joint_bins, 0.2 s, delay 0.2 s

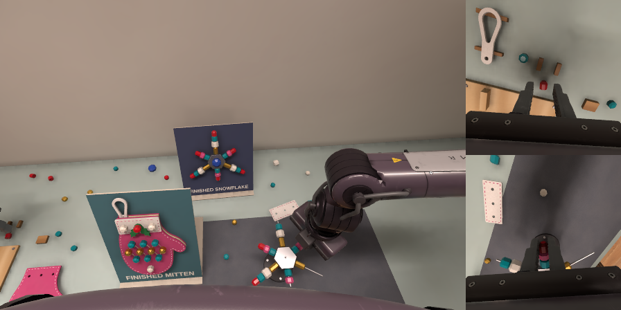R joints 88 51 -115 134 -71 -20 44, 288 -173 916, 0 0 -100, -81 -59 0, 13. L joints 79 82 -122 59 -51 19 -89, 314 683 843, 0 0 -100, 30 -95 0, 30. Torso joints 806. Base. Head 2 54. Camera 128 4 1507, 58 2 -81, 3 -100 0

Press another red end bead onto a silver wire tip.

127 125 128 129 127 127 133 1 128 129 128 128 128 128 128 70 128 128 128 128 128 128
